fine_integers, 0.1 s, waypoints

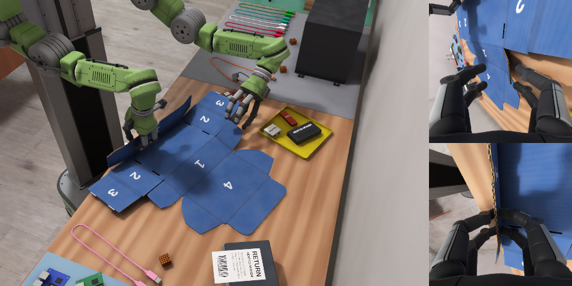R 433 -72 51, -22 -1 -98, 97 6 -22, 0, tips 18 -10 143, 18 2 139, -18 4 141, -18 -9 142. L 591 193 76, 10 -76 -64, -4 64 -77, 50, tips 18 33 146, 18 -33 146, -18 -33 146, -18 33 147. Base. Camera 1150 -503 891, -47 51 -72, 71 70 3
43259,-7231,5121,-20471,-21679,2393,0,1764,-974,14312,1842,233,13940,-1842,363,14068,-1842,-855,14181,59132,19321,7629,-1187,27817,-12950,4990,1823,3290,14647,1842,-3301,14639,-1842,-3289,14633,-1842,3275,14669,0,0,0

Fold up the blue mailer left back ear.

42820,-7192,3767,-20462,-21624,2503,0,1812,1086,13144,1842,-2142,12472,-1842,-2194,12272,-1842,2164,12273,59302,17714,7418,-1201,27827,-12954,5027,1823,3313,14651,1842,-3335,14644,-1842,-3253,14676,-1842,3346,14668,5,29,-1
